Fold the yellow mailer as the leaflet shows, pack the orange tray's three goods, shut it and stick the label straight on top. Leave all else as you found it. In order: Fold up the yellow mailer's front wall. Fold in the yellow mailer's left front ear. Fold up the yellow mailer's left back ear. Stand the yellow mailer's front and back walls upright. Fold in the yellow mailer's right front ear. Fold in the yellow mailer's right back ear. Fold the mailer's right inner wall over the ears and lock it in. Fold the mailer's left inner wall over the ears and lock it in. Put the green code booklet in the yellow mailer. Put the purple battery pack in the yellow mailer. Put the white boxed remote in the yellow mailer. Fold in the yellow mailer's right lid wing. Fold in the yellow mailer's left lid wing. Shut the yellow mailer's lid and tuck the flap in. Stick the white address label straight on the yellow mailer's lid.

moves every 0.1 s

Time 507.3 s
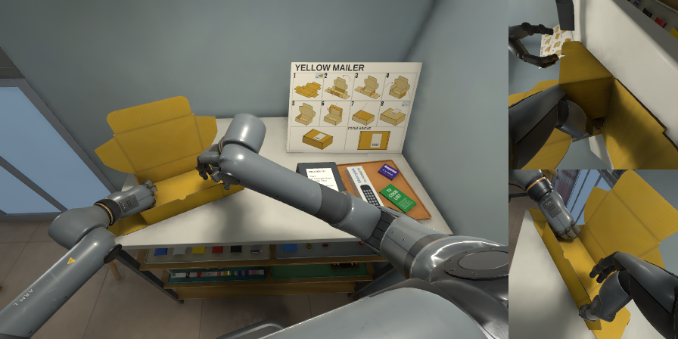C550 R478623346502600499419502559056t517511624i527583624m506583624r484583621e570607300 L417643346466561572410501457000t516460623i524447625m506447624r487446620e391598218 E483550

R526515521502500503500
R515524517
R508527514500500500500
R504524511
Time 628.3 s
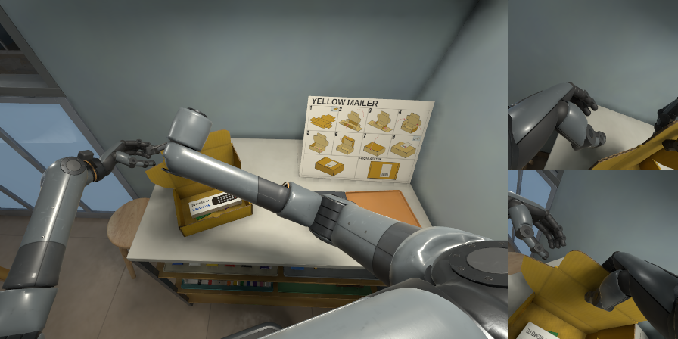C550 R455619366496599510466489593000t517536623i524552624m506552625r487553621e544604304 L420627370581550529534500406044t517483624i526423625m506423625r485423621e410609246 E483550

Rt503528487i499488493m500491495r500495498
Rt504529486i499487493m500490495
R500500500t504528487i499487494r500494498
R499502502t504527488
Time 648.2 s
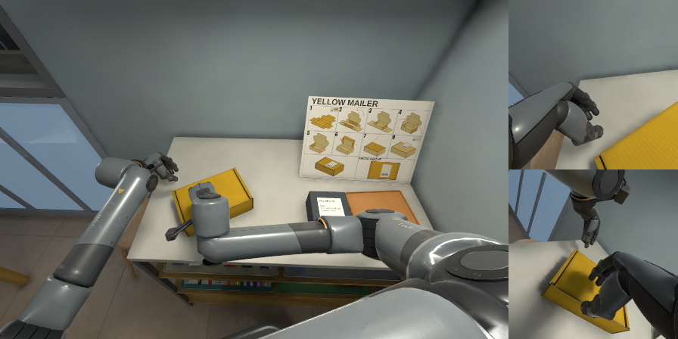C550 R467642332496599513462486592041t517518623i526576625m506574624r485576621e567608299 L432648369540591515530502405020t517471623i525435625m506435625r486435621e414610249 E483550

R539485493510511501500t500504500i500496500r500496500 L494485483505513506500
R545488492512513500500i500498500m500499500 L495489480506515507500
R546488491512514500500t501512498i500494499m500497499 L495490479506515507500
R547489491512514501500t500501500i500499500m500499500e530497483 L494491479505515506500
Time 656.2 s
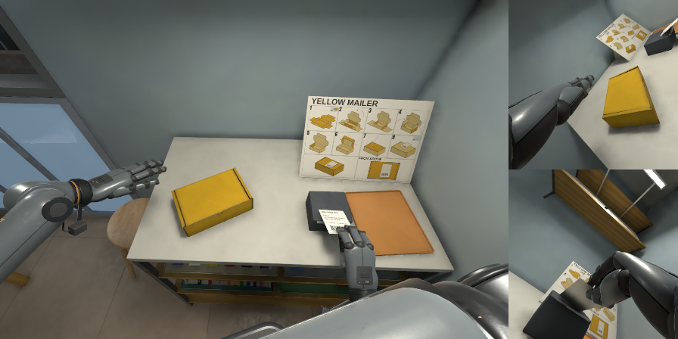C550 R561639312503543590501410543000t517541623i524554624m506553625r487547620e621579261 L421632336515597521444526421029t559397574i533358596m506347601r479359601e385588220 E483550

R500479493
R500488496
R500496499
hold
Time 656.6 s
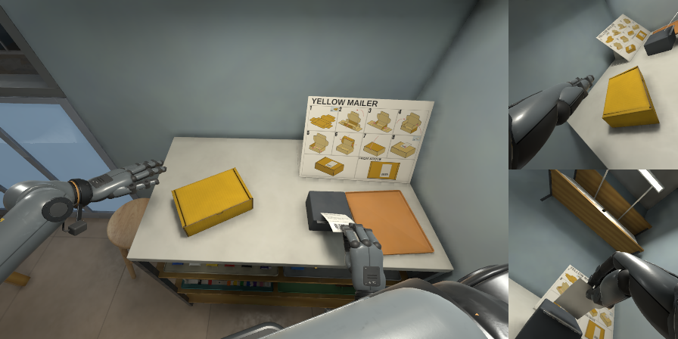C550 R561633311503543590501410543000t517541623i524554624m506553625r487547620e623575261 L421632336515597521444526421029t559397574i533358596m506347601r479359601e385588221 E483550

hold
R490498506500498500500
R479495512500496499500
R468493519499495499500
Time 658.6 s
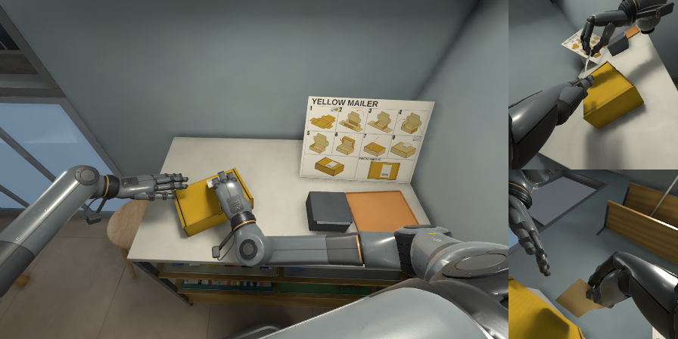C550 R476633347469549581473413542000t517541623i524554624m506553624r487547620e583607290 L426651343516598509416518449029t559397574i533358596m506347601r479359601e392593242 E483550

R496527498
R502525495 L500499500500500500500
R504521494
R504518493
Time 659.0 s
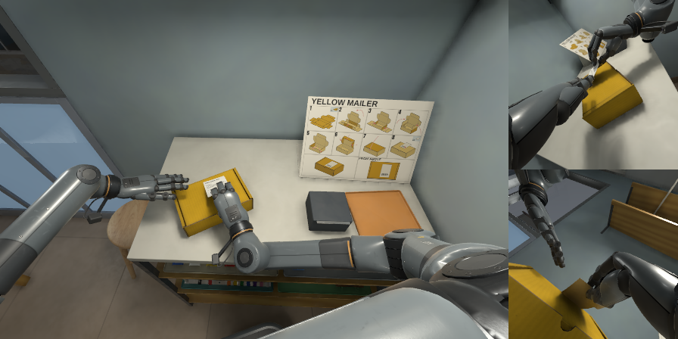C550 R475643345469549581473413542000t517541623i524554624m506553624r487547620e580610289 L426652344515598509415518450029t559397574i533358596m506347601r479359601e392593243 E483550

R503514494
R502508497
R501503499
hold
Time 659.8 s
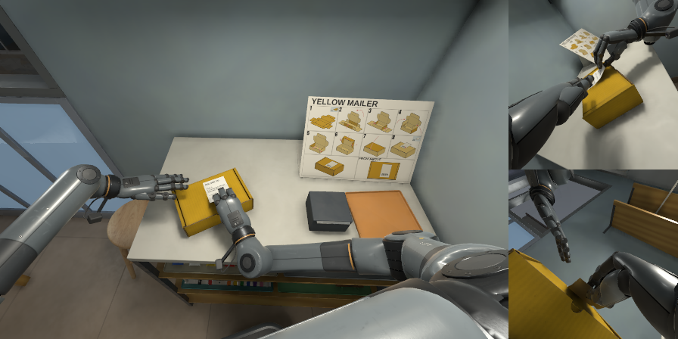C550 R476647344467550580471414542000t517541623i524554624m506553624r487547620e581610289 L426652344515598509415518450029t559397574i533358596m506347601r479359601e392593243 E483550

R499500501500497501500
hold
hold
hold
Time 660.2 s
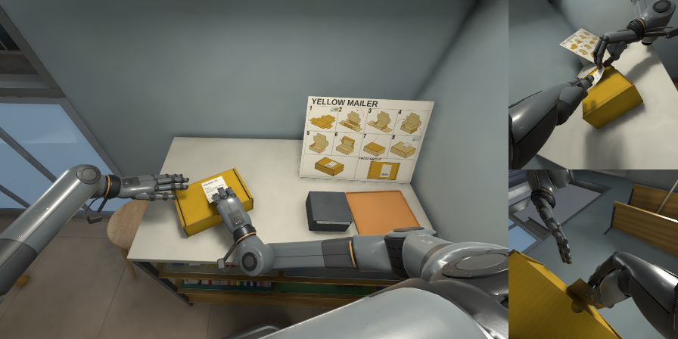C550 R475647344464550579471414541000t517541623i524554624m506553624r487547620e581609289 L426652344515598509415518450029t559397574i533358596m506347601r479359601e392593243 E483550

L509502503
L518504507
L525506510
L528507511
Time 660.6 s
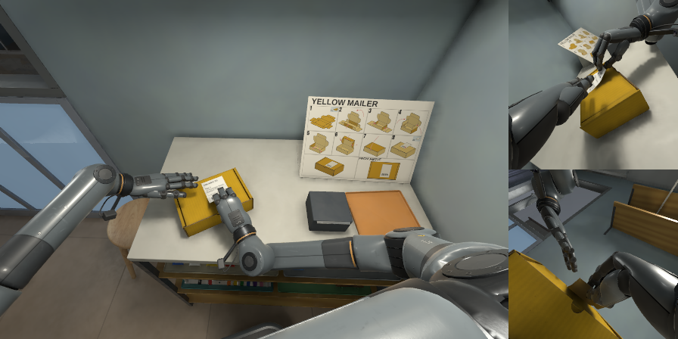C550 R475647344464550579471414541000t517541623i524554624m506553624r487547620e581609289 L435654347515598509415518450029t559397574i533358596m506347601r479359601e395595246 E483550

L529507511
L526507510
L518510507
L510512504
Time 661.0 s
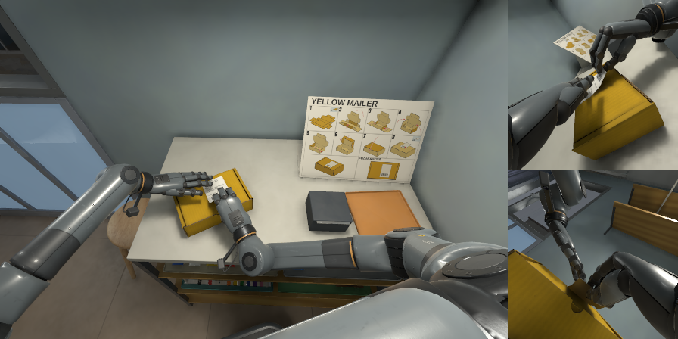C550 R475647344464550579471414541000t517541623i524554624m506553624r487547620e581609289 L444658351515599508415517450029t559397574i533358596m506347601r479359601e400598251 E483550

L504513502
L502514500
L500513499
L500510500
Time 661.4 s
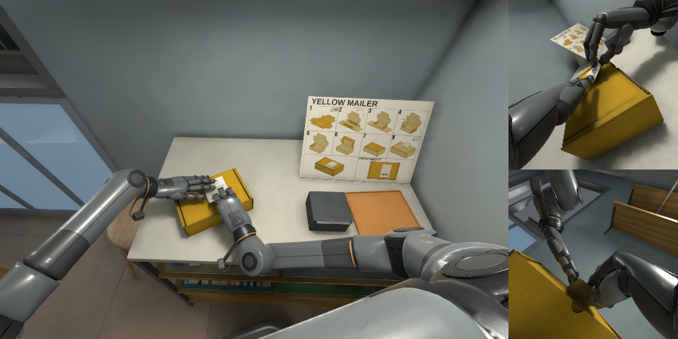C550 R475647344464550579471414541000t517541623i524554624m506553624r487547620e581609290 L445663351515598509415518450029t559397574i533358596m506347601r478358600e402600252 E483550

L500509500r500497496
L500510500
L500509500i500501501r500498497
R500500501 Lm500502503
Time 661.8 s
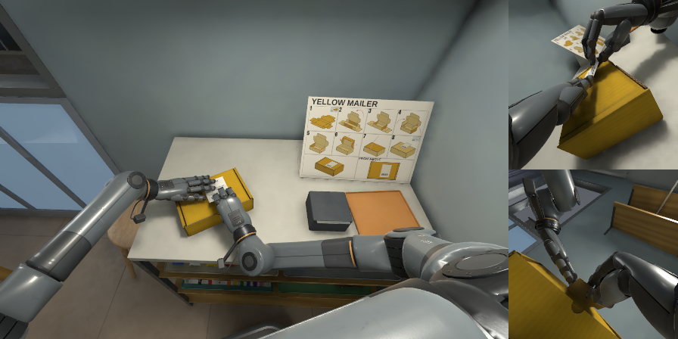C550 R475647345464549579471413541000t517541623i524554624m506553624r487547620e581609290 L445665352517598511415520451030t559397574i533357595m506345599r478356597e404601253 E483550

Li500501502r500499498
Lm500503504r500499498
R500500501t500505498i500496499m500497499 Lm500502502r500500497
R499499501t500502500i500499500m500499500
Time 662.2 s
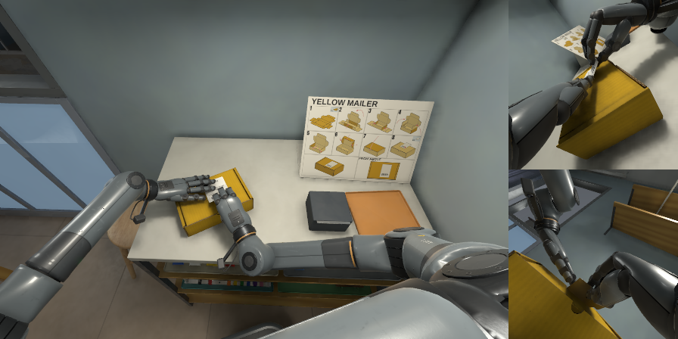C550 R475647344464549579471414541000t517540623i524554624m506553625r487547620e581609290 L445665352517598511416521451030t558397574i533356595m506345599r478355596e404601252 E483550

R499498502t500499500i500501500m500501500r500501500 Lr500502499
R499497502t500499500m500502500r500502500 Lm500505505r500503501
R499497502t500498500i500502500m500502500r500503500 Lm500506506r500501500
R500498502t500498500i500503500m500503500r500503500 Lm500506506
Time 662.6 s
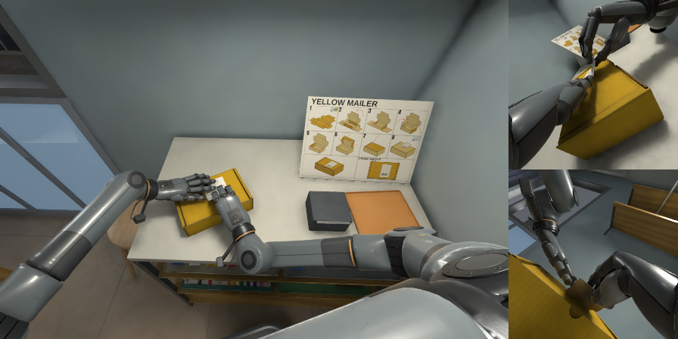C550 R475646345464549579471413541001t516538624i524556624m506555625r487549620e581609290 L445665352517598511415520451030t558397574i533356595m506345599r478356594e404601252 E483550

R500498502t500494500i501506500m500507500r499507500 Lm500505506r500500501
R499498502t500487499i501511500m500512500r499512501 Lr500500502
R499498502t500487499r499516501 Li500502503
Rt500489499 Lm500506507r500500502
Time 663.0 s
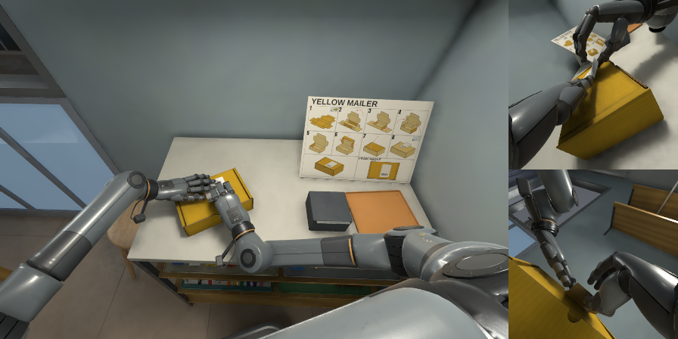C550 R474645346464549579471413541024t517526623i525566624m506566625r486563621e581609291 L445665352517598511416520450030t558397574i533356596m506345599r478355595e404601253 E483550

Rt500493499 Li500502502r500501502
Li500503503m500506507r500501502
Rt500499500 Li500503503m500506508r500501502
Rt500501501 Li500502502m500507508r500502503
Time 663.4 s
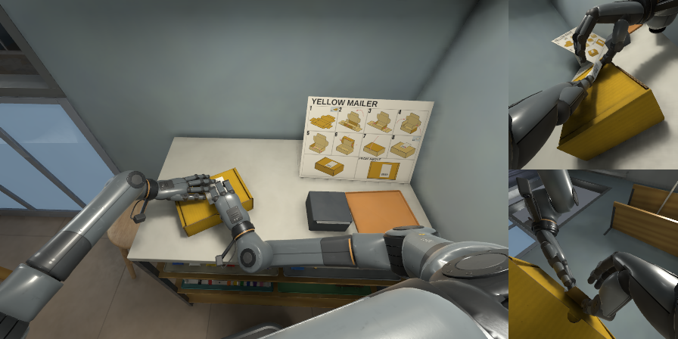C550 R474645346464549579471413541030t517520623i525567624m506567625r486567621e581609291 L445665352518598511416521451029t558397574i533358598m506346600r478356597e404601252 E483550

R501500499t499503501 Li500502501m500507508r500501502
R502500497t499504501 Li500501500m500505505
R503500496t499504500 Li500501500m500506506
R503500494t499504500 Li500501499r500501502
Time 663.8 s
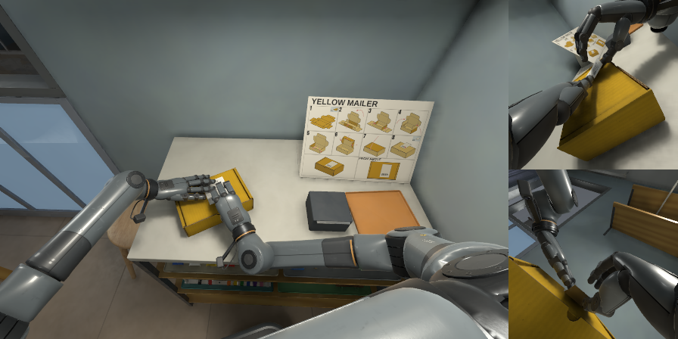C550 R475645344464549579471413541027t517524624i525567624m506567625r486567621e581609290 L446665352518598511416521451028t558397574i533358598m506347601r478356598e404601252 E483550

R504500492t499504500 Li500500498m500506507r500502502
R504499491t499504499 Li500499497r500503503
R504499491 Li500499496r500500499
R504499491t500503499 Li500498495m500506506
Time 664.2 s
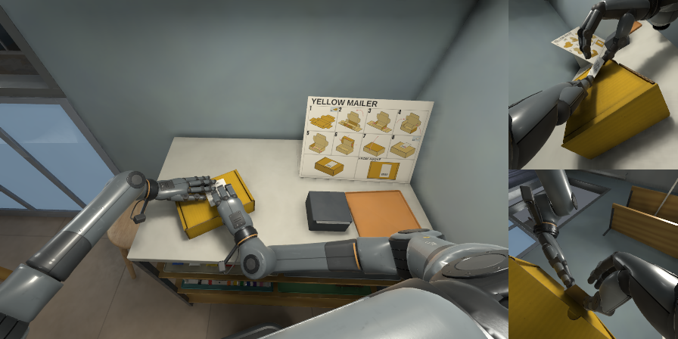C550 R477645342465549579471413541024t517526624i525567624m506567625r486567621e583609289 L446665352518598511415521451029t558397574i533358597m506346600r478358600e403601252 E483550

R504499490e506498499 Li500498494m500505506r500498497
R505499489t500501500 Li500499497m500506507r500498496
R504500492t500499500 Li500501502m500508509r500497495
R502501495 Lm500507508r500497495
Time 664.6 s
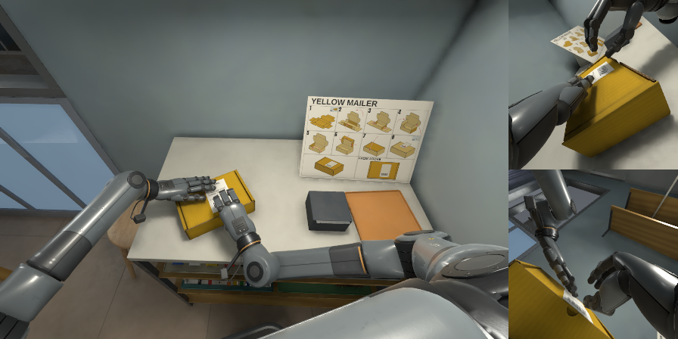C550 R478645337464549579471414541023t517528623i525567624m506567625r486567621e585608288 L445665352517598511415520451030t558397574i533357594m506345599r478358600e403601253 E483550

Li500502504m500508508r500497495
Rt500499500 Li500502503r500497494
Lm500509510
Li500501502m500511511r500499497
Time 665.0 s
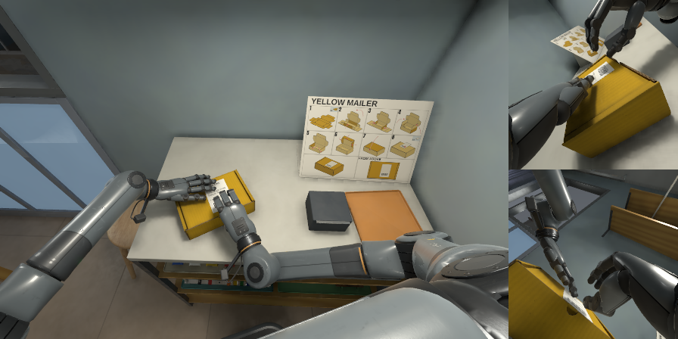C550 R479645337464549579471414541024t517527623i525567624m506567625r486567621e585608288 L445665352517598511415520451029t558397574i533358596m506345599r478355595e403601253 E483550

Lr500500501
R499501502 Lm500511511r500502503
Li500500501r500501502
Lm500511511
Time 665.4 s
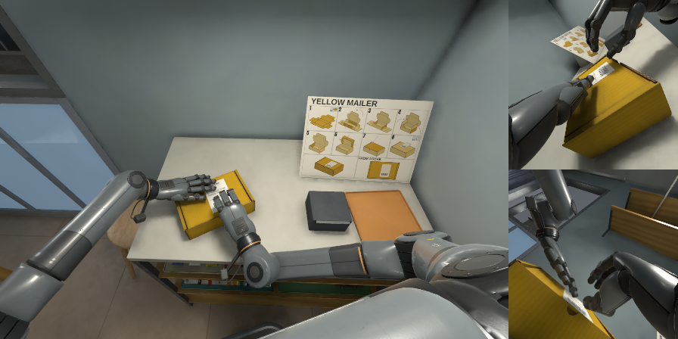C550 R478645337464549579471413541024t516526623i525567624m506567625r486567621e585608288 L446665352517598511415520451029t558397574i533357596m506346600r478356597e403601253 E483550

Li500500501
Li500502502m500511512
Li500503503m500512512
R504500504498500500500 Li500499499m500512512
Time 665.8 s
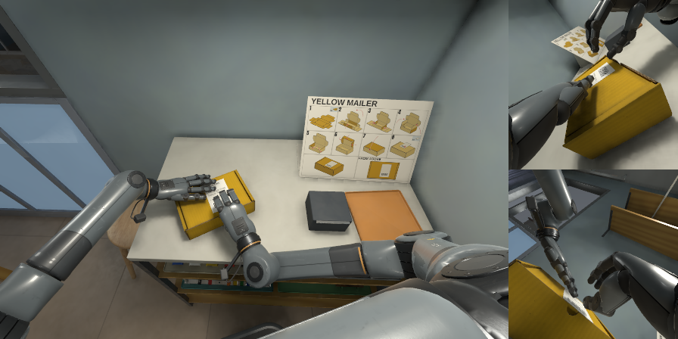C550 R478645338464550579471414541024t517526623i525567624m506567625r486567621e585608288 L446665352518598511415521451028t558397574i533359599m506347601r478356597e403601253 E483550

R512499509497500500500
R522498515495500501500 L497503499i500498497m500511511
R530497520493500502500 L497496499i500499498
R528497519493501502500 L501494498
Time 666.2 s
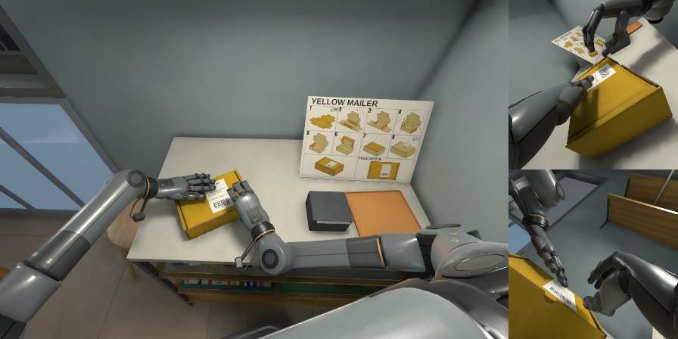C550 R489644344464556575472417549024t517526623i525567624m506567625r486567621e593603288 L446663351517598510415520451026t558397574i533359599m506351605r478356597e403600252 E483550

R521498515494501501500 L507496497i500500499e496496500
R511501513 L513498495i500500499
R502506512499500500500 L519500494i500500499m500504504
R498510509 L518503496499500501500i500500499m500502502
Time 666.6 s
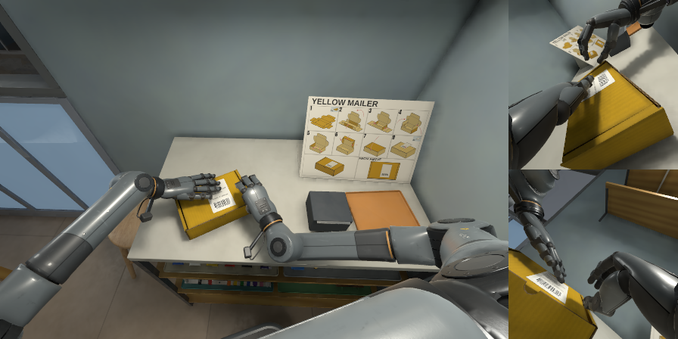C550 R493646350464559572473419552024t517526623i525567624m506567625r486567621e597599289 L452661350516598510416519450023t558397574i533362602m506355609r478356597e402600252 E483550

R499512505 L513505497i500496495m500501500
R499512502 L507508498m500499499
R500512500 L503512498m500499499
R500509500 L503511494m500499499
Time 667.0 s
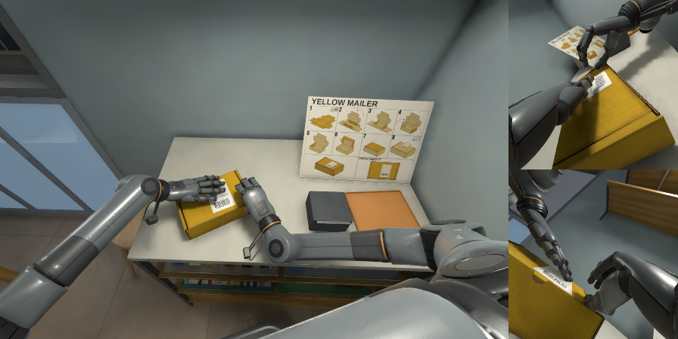C550 R493650350463558572473419552019t517531623i525567624m506567625r486567621e594601290 L454664350517598511416520450026t558397574i533360600m506349603r478356597e404601252 E483550

L506508490m500501501
Rt501494502 L508506486m500502502
Rt501492502 L509505482i500497496m500502503
Rt501491502 L509505480
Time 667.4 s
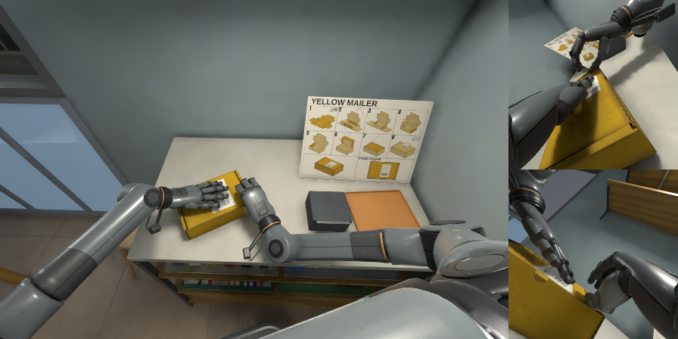C550 R492650350463559572473419552018t517533623i525567624m506567625r486567621e594601290 L458665343517598511416520449028t558397574i533359599m506346601r478356597e402603247 E483550

Rt500489502 L509504480i500498496
Rt500488502 L503504483i500498496
Rt500487502 L497504486i500498495m500504504
R500505501500500500500t499486502 L489503489
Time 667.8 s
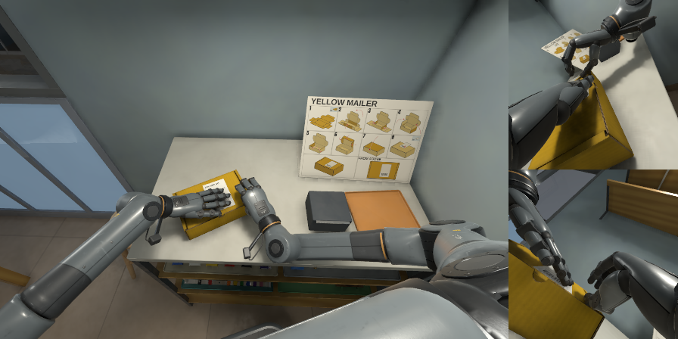C550 R492650350463559572473419552019t518532623i525567624m506567625r486567621e594601290 L458665337516598510416519450029t558397574i533357596m506346600r478355596e400604241 E483550

Rt499485502 L483503490i500499497
R499505500t499484502 L481503491i500500501r500501501
Rt499483502 L482503492498500501500m500505505
Rt499482502 L488503494m500505506
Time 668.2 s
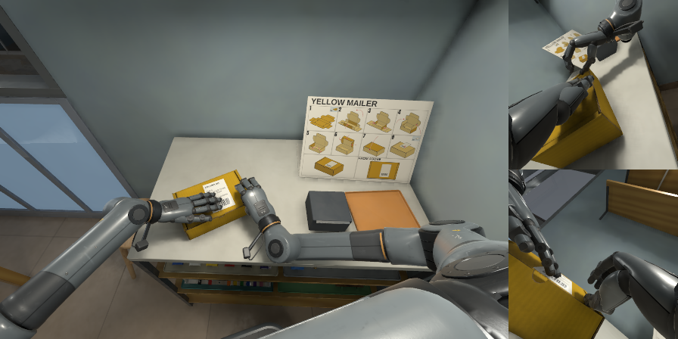C550 R492650351463558572474419552020t517531623i525567624m506567625r486567621e594601290 L452665333516598510416519450029t558397574i533357596m506346600r478355596e397602237 E483550

Rt499481501 L494503497r500501502
Rt499481501
R500506500t499480501 L498503500m500506507r500502502
Lr500503503
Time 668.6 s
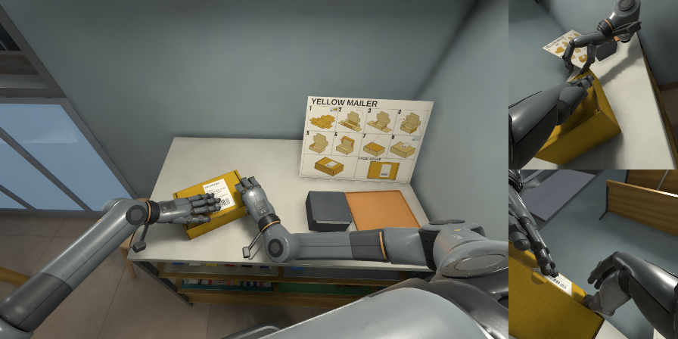C550 R492649351463558573474419552022t517529623i525567624m506567625r486567621e594601290 L451665333516598510416519450029t558397574i533357596m506346600r478355597e397601236 E483550

Rt499480502 L498503501m500506506
L495503506r500501501
Rt499480502 L491503513m500506506r500501501
Rt499479502 L488503518m500506507
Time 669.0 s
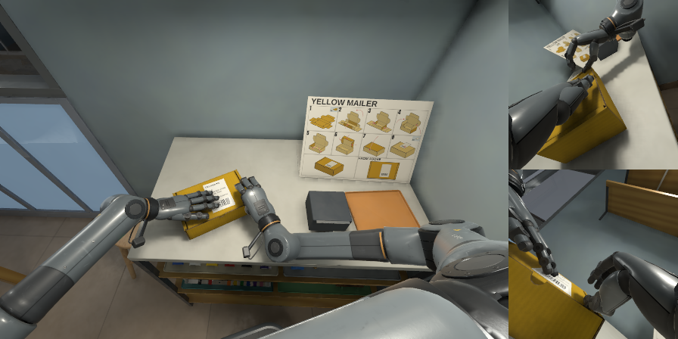C550 R492649351463558573474419552022t517528623i525567624m506567625r486567621e594601290 L449665337516598510415519451029t558397574i533357596m506347601r478356597e397601239 E483550

L488504521
R501508499 L490504520
Rt499479501 L494504517
Rt499478501 L502504515
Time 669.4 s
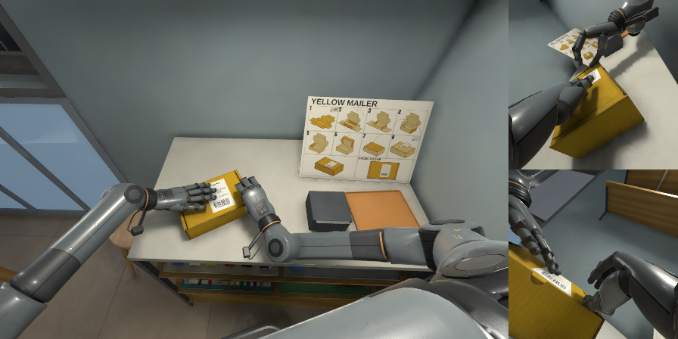C550 R492649351463558573474418552022t517528623i525567624m506567625r486567621e594601290 L447665344517598510415520451029t558397574i533357596m506346601r478355597e399601245 E483550

L511504512r500502502
L515503510
Rt499477502 L514502508m500506506
L509497505
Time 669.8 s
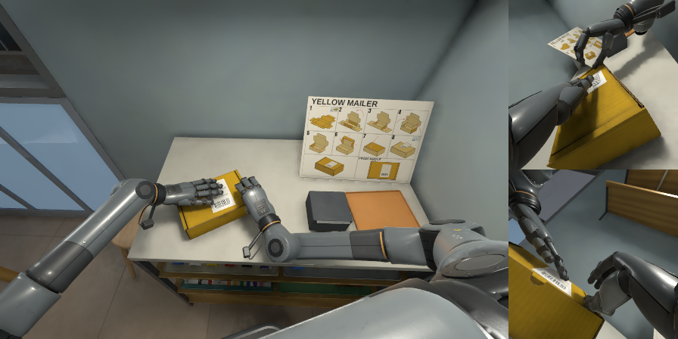C550 R492649351463558573474418552023t517528623i525567624m506567625r486567621e594601290 L453664347517598510416520450028t558397574i533357596m506349603r478357598e402602249 E483550

L502489502
Rt499476501 L497483498m500503503r500499499
L492479495m500498498
R501502499e501498503 L483479487m500495495
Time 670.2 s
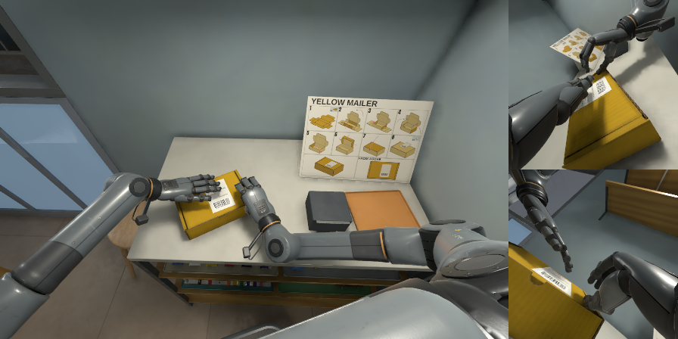C550 R492649351463558573474419552023t517528624i525567624m506567625r486567621e594601290 L450656345515598509416518450026t558397574i533357596m506351606r478356597e399599247 E483550

R501494499t498475501 L473480479e477486477
R506487499t498477500 L467479473m500497497
R514483498t498483500 L465478469
R525480496t499492499 L465478468
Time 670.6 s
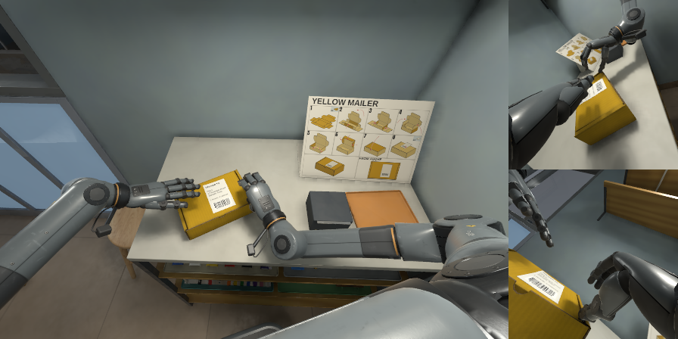C550 R497642350463559572473419553045t516505625i525567624m506567625r486567621e599597290 L436646332515598509416518449029t558397574i533357596m506347602r478356597e389592234 E483550

R534476496t500512500 L465477469
R537476497t501519500 L465478470
R536478497t501518499 L465479470
R528482498t501511499 L471483475
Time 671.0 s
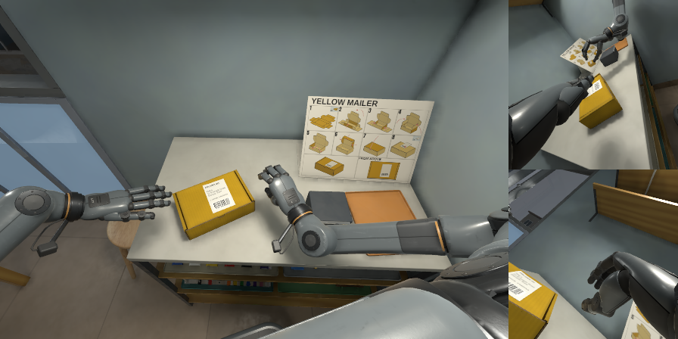C550 R512632348463559572473419553028t516523624i525567624m506567625r486567621e611583286 L420636319515598510416518449029t558397574i533357597m506347602r478356597e382583219 E483550

R519487498 L479487482
R510494499 L489493491
Rt500501500 L496498498
hold
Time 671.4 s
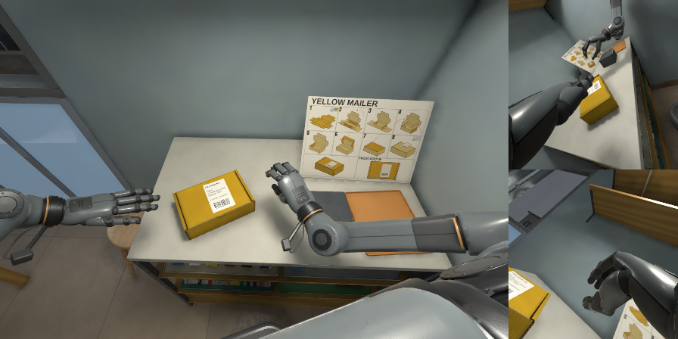C550 R516630348463559572473419552025t517526624i525567624m506567625r486567621e615577285 L416634316515598509416518449029t558397574i533357597m506347602r478356597e381579214 E483550

R500500501
R500500500 L501501500
L505504504
L510508511499500500500
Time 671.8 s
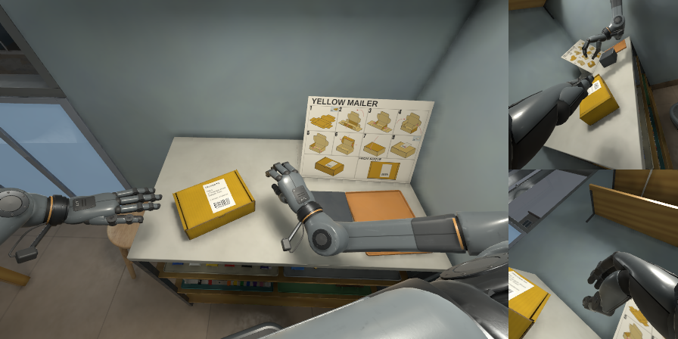C550 R516630348463559572473419552025t517526624i525567624m506567625r486567621e615577285 L418635317516598509416518449029t558397574i533357597m506347602r478356597e381579216 E483550

L518515519498500499500
L525520526498500499500
L528523530498500499500
L529523530498500499500
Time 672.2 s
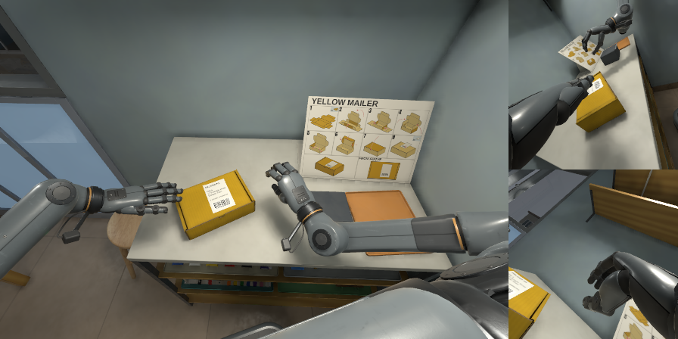C550 R516630348464559572473419552025t517526624i525567624m506567625r486567621e615577285 L429644328517598504416517449029t558397574i533357597m506347602r478356597e385588228 E483550

L529523529498500499500
L528523529498500499500
L524521524499500499500
L519520517
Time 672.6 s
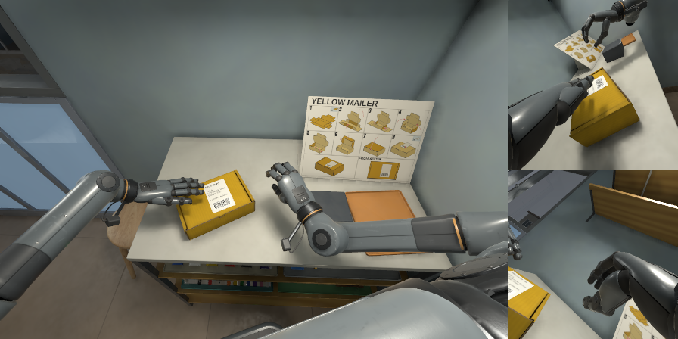C550 R516630348464559572473419552025t517526624i525567624m506567625r486567621e615577285 L440654340519598501416517449029t558397574i533357597m506347602r478356597e393595242 E483550

L514519510500499500500e510506513
L510517505
L506514503
L502513501
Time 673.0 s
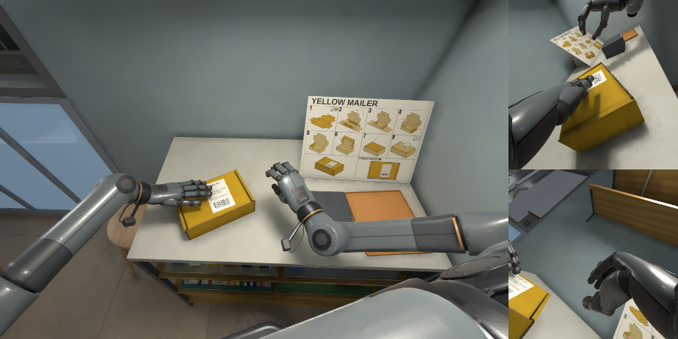C550 R516630348464559572473419552025t517526624i525567624m506567625r486567621e615577285 L444661342519598501416516448029t558397574i533357597m506347602r478356597e397598247 E483550

L501511500
L500510500
L500507499m500500499
hold
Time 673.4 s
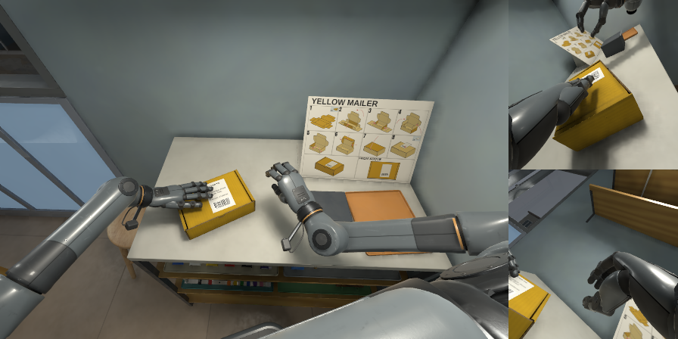C550 R516630348464559572473419552025t517526624i525567624m506567625r486567621e615577285 L444664343520598502416518448029t558397574i533357597m506345599r478354595e399599247 E483550

Lm500502502
L500503500r500502503
L500502500
L499496500r500503504
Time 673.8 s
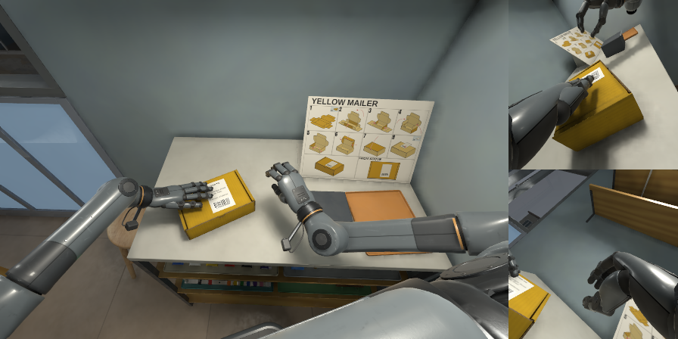C550 R516630348463559572473419552025t517526624i525567624m506567625r486567621e615577285 L444664343520598503416518448029t558397574i533357597m506346599r478354595e399599247 E483550

L499487499m500502503
L497480497m500502502r500503503
L493477494m500500501r500501500
L485476485501498501500r500499499
